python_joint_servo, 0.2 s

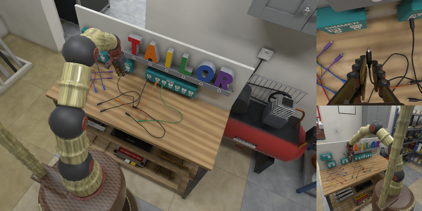R joints -17 17 31 82 -8 40 31, 664 171 133, 20 -4 -98, -13 -99 1, 11. Torso joints 216. Base. Camera -144 -344 1164, 55 17 -82, 41 -91 9
arm.servo_j([-0.302, 0.294, 0.535, 1.438, -0.148, 0.695, 0.539])
arm.gripper.move(0.011)
torso.move(0.216)
base.move(0.000, 0.000, 0.000)

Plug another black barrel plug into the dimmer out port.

arm.servo_j([-0.301, 0.408, 0.531, 1.351, -0.112, 0.654, 0.403])
arm.gripper.move(0.000)
